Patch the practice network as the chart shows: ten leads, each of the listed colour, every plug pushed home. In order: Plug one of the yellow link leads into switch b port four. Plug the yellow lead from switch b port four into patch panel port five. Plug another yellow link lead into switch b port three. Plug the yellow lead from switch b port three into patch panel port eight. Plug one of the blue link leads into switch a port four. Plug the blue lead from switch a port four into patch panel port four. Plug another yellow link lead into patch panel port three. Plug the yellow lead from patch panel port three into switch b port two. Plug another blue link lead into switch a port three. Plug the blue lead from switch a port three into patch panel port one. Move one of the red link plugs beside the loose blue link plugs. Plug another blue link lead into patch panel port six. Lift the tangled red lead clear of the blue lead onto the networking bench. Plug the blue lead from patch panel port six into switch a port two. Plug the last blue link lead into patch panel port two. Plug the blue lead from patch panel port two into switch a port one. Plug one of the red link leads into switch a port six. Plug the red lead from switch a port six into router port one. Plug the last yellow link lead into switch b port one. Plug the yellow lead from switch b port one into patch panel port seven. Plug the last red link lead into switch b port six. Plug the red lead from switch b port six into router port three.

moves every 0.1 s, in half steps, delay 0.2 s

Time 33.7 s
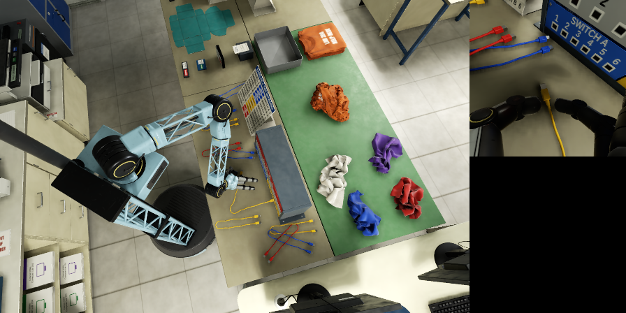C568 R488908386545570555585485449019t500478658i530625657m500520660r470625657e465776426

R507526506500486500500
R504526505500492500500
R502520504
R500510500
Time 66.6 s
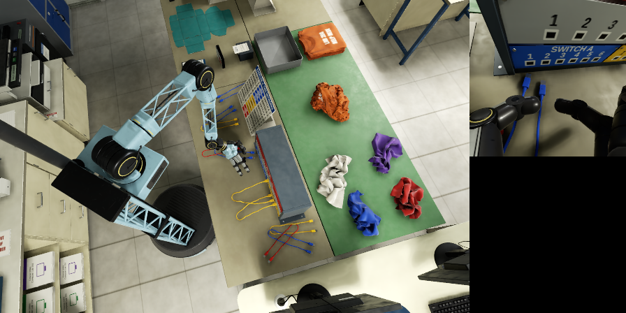C568 R498903416571570490501485401020t500477657i530622659m500521660r470625657e447743451

hold
R512516501500502500500
R521534503500504500500
R526544503500504500500
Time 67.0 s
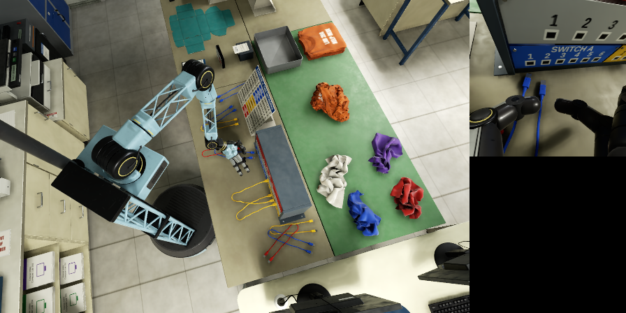C568 R498903416571570490501485401020t500477657i530622659m500521660r470625657e447743451

R521542503
R514534502500502500500
R509526500
R505512502
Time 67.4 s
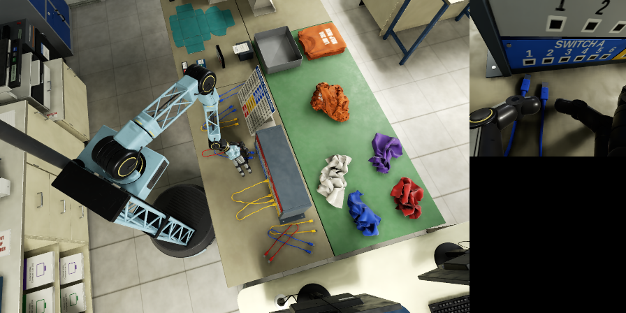C568 R503912416571570489498485401020t500477657i530622659m500521660r470625657e448752449

Rt500500501
R502506499
Rt500499502
Rt500501501i500503497m500499500
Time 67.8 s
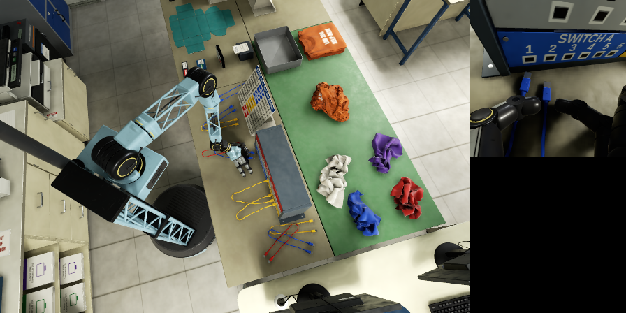C568 R504914417571570489498486401019t500478657i530622659m500521660r470625657e449753448

R501504497t500504501m500495500
R499502498
Rt500504501i500503497m500495501
Rt500499500m500495500
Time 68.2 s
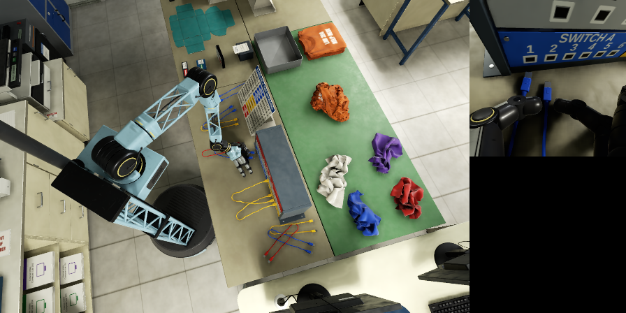C568 R503914417571570489499487401015t500480657i530622660m500518660r470625657e449753448

Rm500495500
Rm500495500
R501502497m500495500
R499500498m500495500
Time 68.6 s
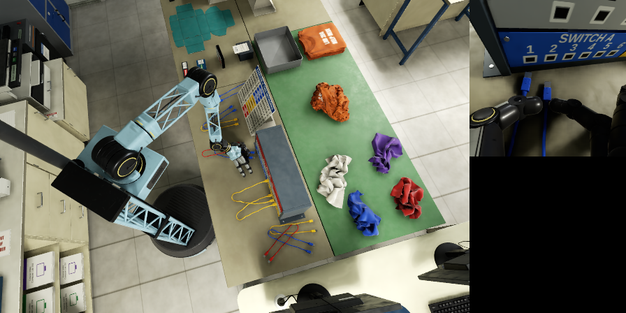C568 R503914417571570489498486401009t500480657i530621660m500512660r470625657e449753449

R495484498m500495500e489490510
R488466499t500504499i500503497m500495497r500499501
R478448501t500512495i500500499m500485490r500496503
R470442501t500518491i500497503m500477483r500492506
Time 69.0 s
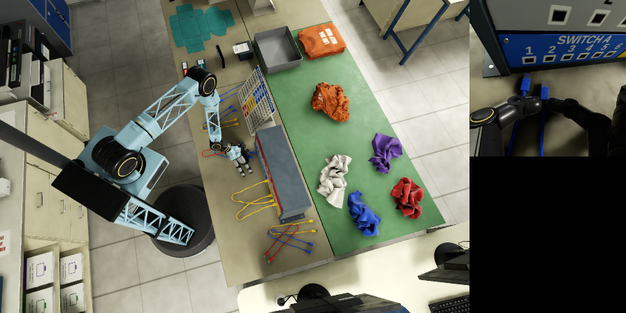C568 R503911417571570489498486401006t500479658i530621661m500508661r470625657e448750450

R478460499t500519489i500494505m500474480r500492506
Rt500520488i500494505m500473480r500492506
Ri500493505r500492506
Rr500492505
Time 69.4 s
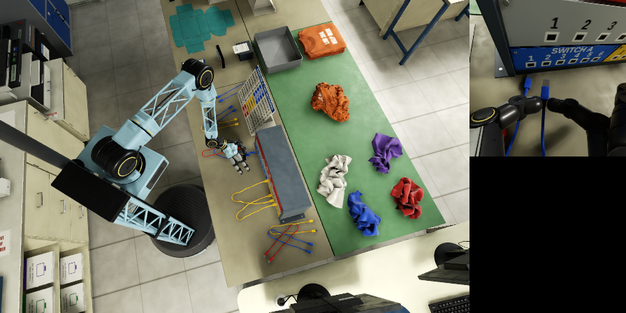C568 R498903417571570489498486401005t500480659i530614666m500509661r470616664e446742451

Ri500496503r500492505
Ri500508494r500510493
Ri500509493r500514490
Ri500506495r500514489
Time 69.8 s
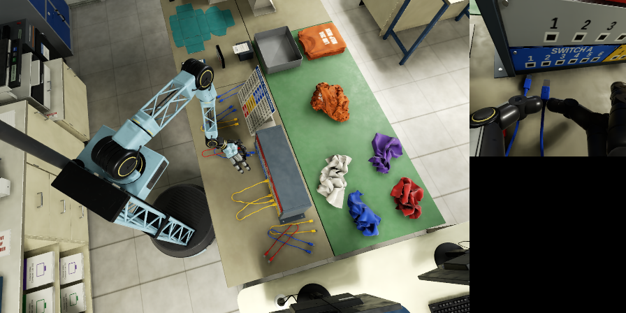C568 R498903417571570488498485401005t500480660i530611668m500508661r470610668e446742451

Ri500506495r500509492
Rm500474481
Rt500521486m500475482
Ri500506495m500482488
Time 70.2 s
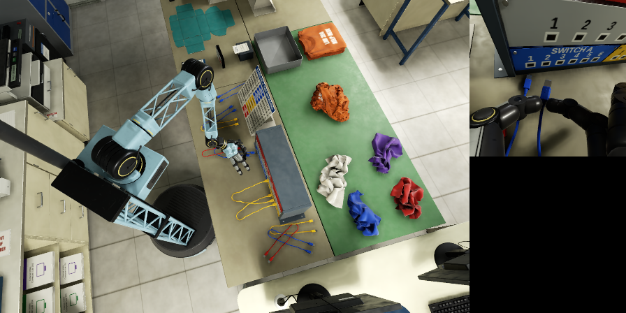C568 R498903417571570488498485401003t500479661i530615665m500506658r470624657e446742451

Ri500506495
hold
Ri500505495
Ri500505495
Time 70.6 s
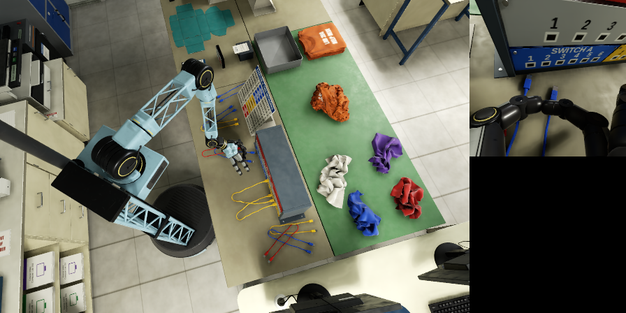C568 R498903417571570488498485401000t500481660i530621660m500500653r470626656e446742451

Ri500505495
hold
R499500498500502500500t500505498i500504496m500506504r500499501
R495500489500510500500t500501498m500515507
R492500477500520500500t500498499m500519507
R490502474500524500500t500494500m500516504
R492502477500520500500t500495499
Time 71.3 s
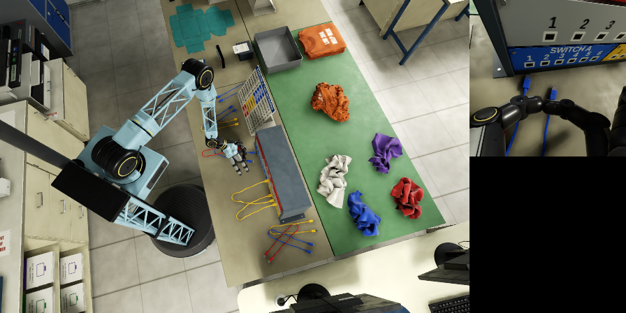C568 R498903415570570485494485401001t500483659i530622659m500508658r470625656e447742451

R496502486500512500500t500497499
hold
hold
hold
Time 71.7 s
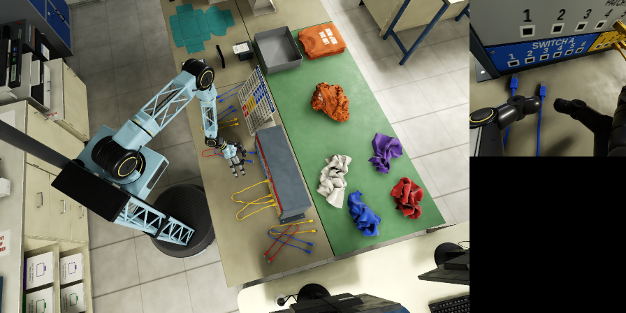C568 R496903411568570478482486403018t500478658i530622659m500520660r470625656e447742451

R511518499e498518501
R522534499500502500500
R524544500
R522542499500502500500
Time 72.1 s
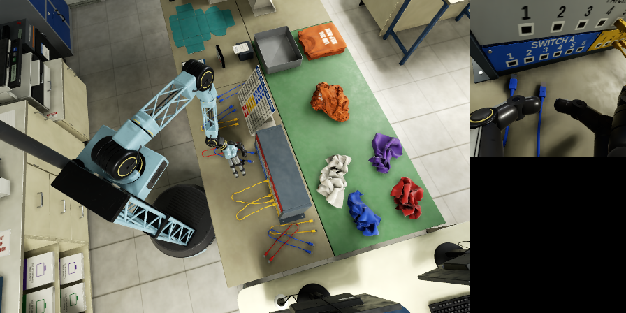C568 R498907411568570477482486403019t500478658i530622659m500520660r470625656e447746451

R514534498
R510524498
R504512500500500500500
hold
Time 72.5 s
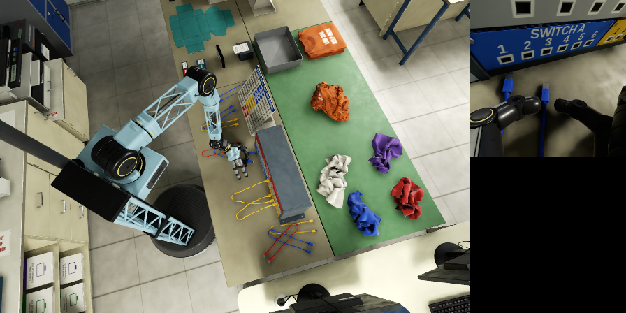C568 R502914411568570476481486403019t500478658i530622659m500520660r470625656e448752449

Rt500499501
hold
Rt500502501i500503498m500498500
R499504498t500504501m500495500
Rt500504501
Rt500504501m500495500
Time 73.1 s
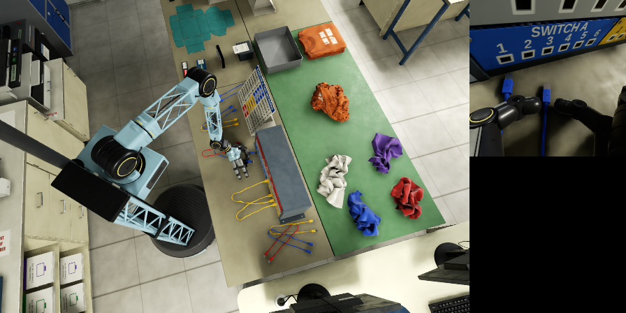C568 R502914411568570476480486403017t500479657i530623658m500519660r470625656e449753449

Rm500495500
Rt500503501m500495500
Rt500501499i500499501m500495497r500499501
Rt500507495i500494505m500486491r500494505
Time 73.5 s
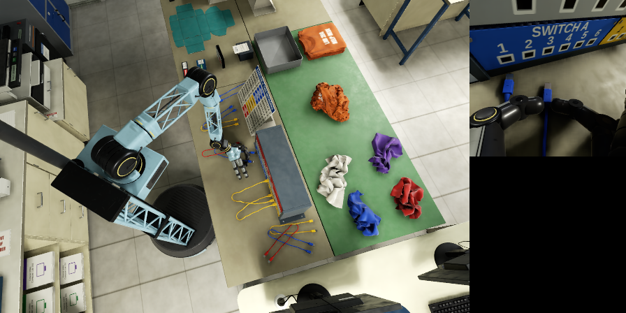C568 R502914411568570476480486403009t500482658i530624657m500515660r470625656e449753449

Rt500512492i500493506m500479485r500493506
Ri500492506m500480487r500492506
R499502498t500514492i500492506m500478486r500492506
Rt500515492i500492506m500477486r500492506
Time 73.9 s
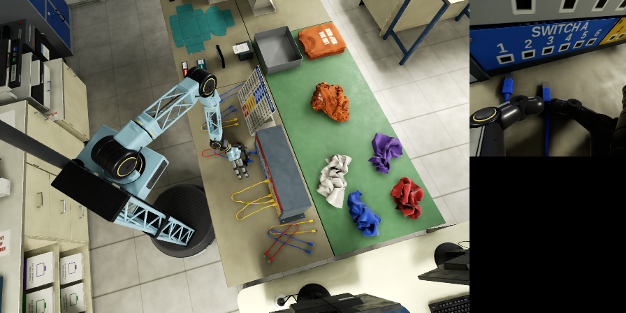C568 R502914411568570476480486403007t500483657i530619662m500513659r470620661e449753449

Rt500516491i500492505m500476485r500492505
Ri500492505r500492505
Rt500516490i500492505m500475484r500492505
Ri500492505m500475483r500492505
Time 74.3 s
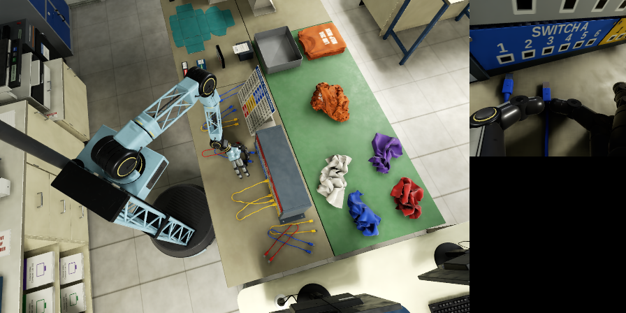C568 R502914411567570476481485403006t500483658i530609668m500513660r470615665e448753449

R499502498i500492505r500492505
R496486500t500517489i500493504r500492505
R488468503
R478448506i500498501r500492505
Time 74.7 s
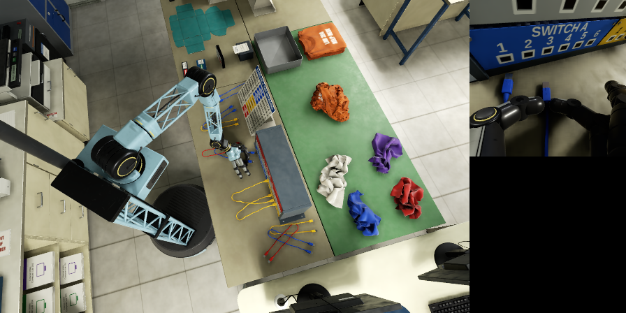C568 R502914411567570475480484403006t500483658i530600674m500512660r470612666e448752449

R472442507t500514491i500498501m500479486r500492504
R479460503t500511494i500496501m500484491r500492504
Rt500510494i500497501m500486492r500493504
R500500500t500511493m500483490
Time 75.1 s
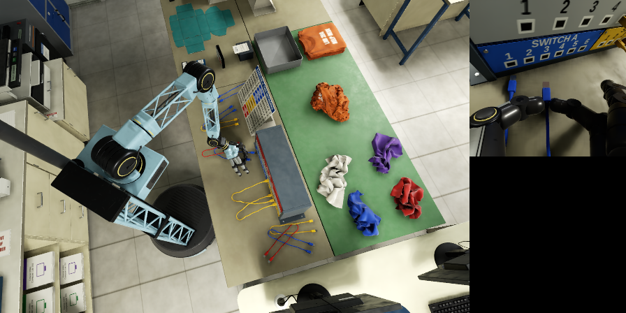C568 R498905412567570476481485403006t500483658i530597676m500513660r470603672e447744451

Rt500508495i500498500m500488493r500495503
Ri500499500
Ri500510495r500510495
Ri500516492r500516491
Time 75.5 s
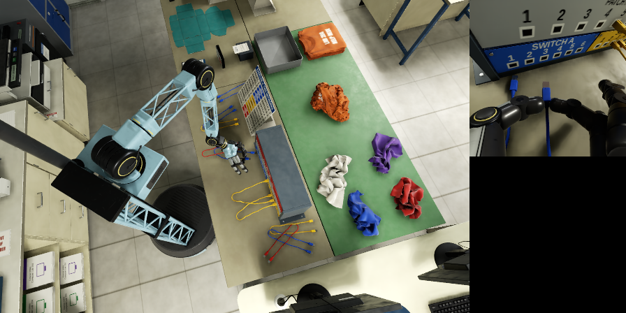C568 R497903412567570476481485403006t500483658i530593677m500513660r470596676e447742451

Ri500516491r500516491
Ri500515490r500515490
Ri500515490r500515489
Ri500512491r500513490
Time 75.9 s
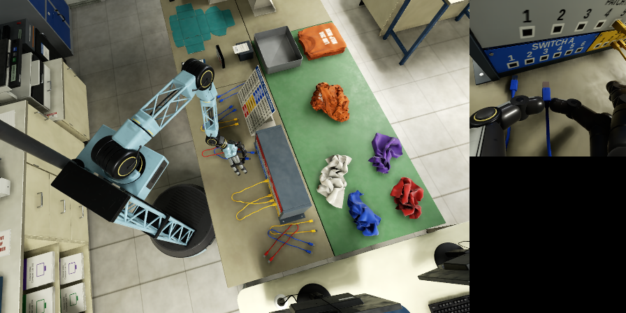C568 R497903412567570476480485403006t500483658i530606670m500513660r470608669e447742451

Ri500509492r500509492
Ri500507494r500505496
hold
hold
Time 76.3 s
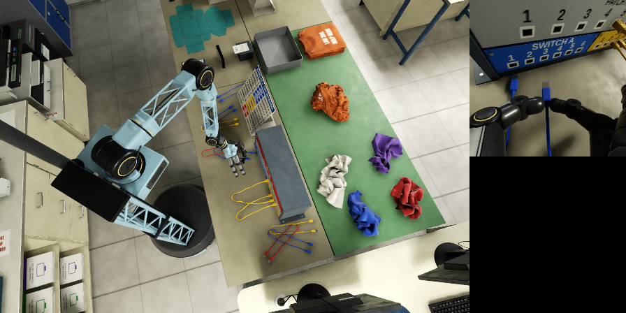C568 R497903412567570476480485403006t500483658i530621660m500513660r470624658e447742451

R500494482500492500500
R500486462500482500500
R498482444501472502500
R499482436503466501500
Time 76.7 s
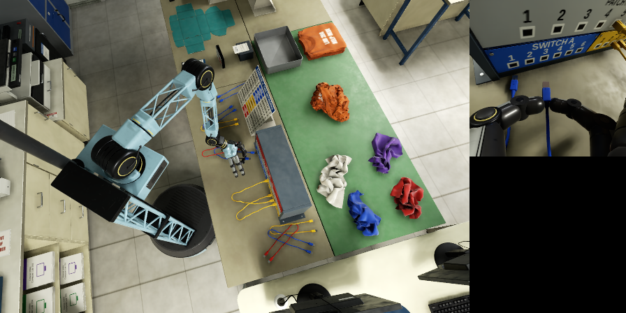C568 R497903410568570478484485402006t500483658i530627655m500513660r470626655e449742450

R503490432503464501500e544518462
R510500438503466501500e541532461
R538514462501476502500e536530463
R562524491501486502500e529522468
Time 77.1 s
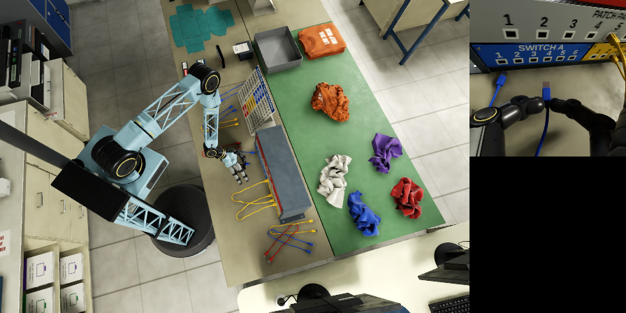C568 R498900398571570495506486401006t500483658i530627655m500513660r470626655e457745442

R567524510
R552514511
R528504509
hold
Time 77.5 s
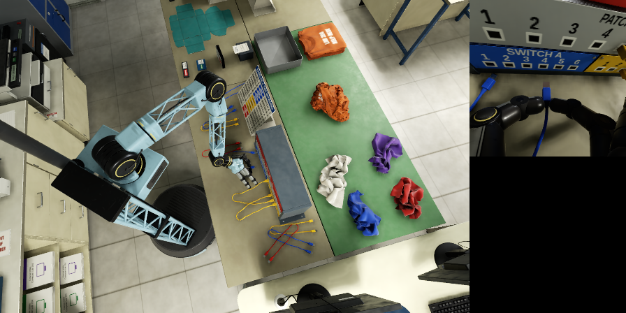C568 R509904396570571501515487402006t500483658i530628654m500513660r470626655e461748438

hold
hold
hold
R505500502505496496500
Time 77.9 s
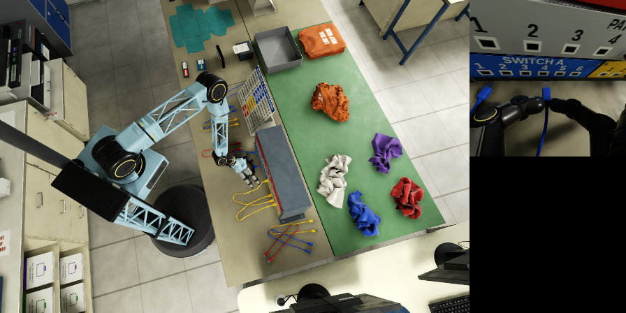C568 R511904396571571501514487402006t500483658i530629653m500513660r470626655e462748437

R508502503512494492500
R510504502515492491500
R510504502517492490500
R508502503515492491500
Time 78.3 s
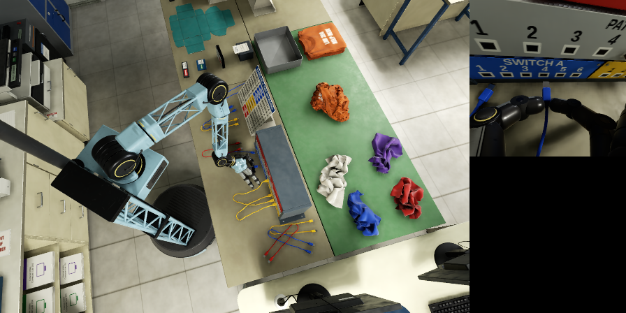C568 R512904397573568505515492401006t500483658i530629653m500513660r470626655e464751434

R506502504513494494500
hold
R503502501504496500500
hold
